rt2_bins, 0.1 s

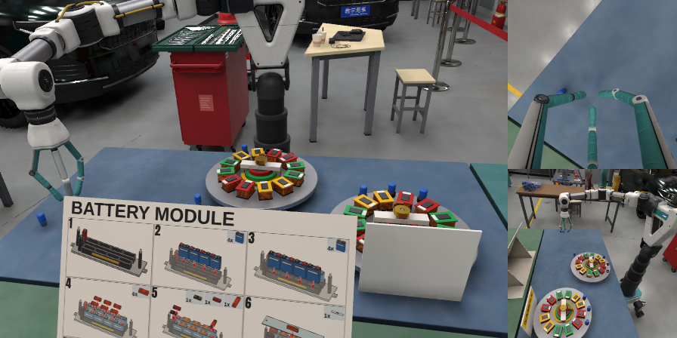R 576 -514 58, -1 1 -100, -9 100 1, 30, tips 0 -21 200, 19 10 200, -19 11 199. Base. Camera 1373 -25 573, -87 -4 -49, -2 100 -4

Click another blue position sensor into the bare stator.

0 134 118 127 128 128 117 211 128 128 128 128 128 128 128 128 128 128 128 128
